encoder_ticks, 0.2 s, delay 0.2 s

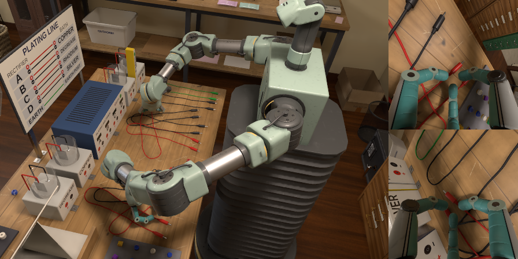R joints 81 16 -108 82 101 -119 2, 570 -190 870, 20 -55 -81, -27 76 -59, 23, tips 0 -19 132, 17 10 133, -16 10 133. L joints 82 47 -110 87 143 -119 67, 382 354 869, -58 12 -81, -79 17 59, 22, tips 0 19 132, 17 -9 133, -17 -10 133. Torso joints 407. Base. Camera 194 903 1829, 11 -71 -69, -98 -20 6
2970,2229,824,2976,3198,689,2072,23,0,-19,132,17,10,133,-16,10,133,2985,2586,800,3034,3671,695,2807,22,0,19,132,17,-9,133,-17,-10,133,407,0,0,2048

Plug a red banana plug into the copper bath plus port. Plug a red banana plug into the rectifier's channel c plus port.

2934,2259,836,2985,3110,734,1991,13,0,-14,132,12,8,133,-12,7,133,2948,2602,807,3053,3626,730,2795,13,0,14,132,12,-7,133,-13,-7,133,407,0,0,2048
